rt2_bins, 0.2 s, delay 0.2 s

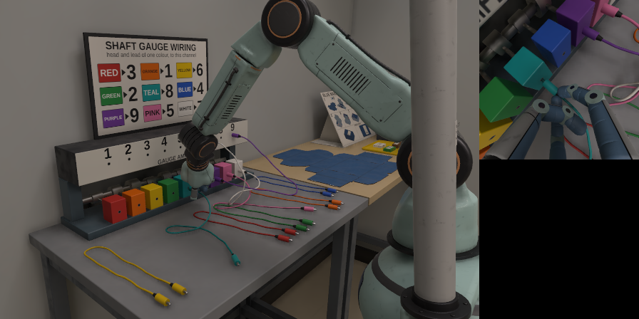R 590 17 902, 48 -42 -77, -88 -21 -43, 14, tips 0 27 100, 9 1 143, -8 0 142. Base. Camera -174 737 1295, 62 -74 -27, -77 -64 1

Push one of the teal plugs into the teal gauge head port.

0 133 128 130 128 128 128 255 128 128 128 128 128 128 128 128 128 128 128 128
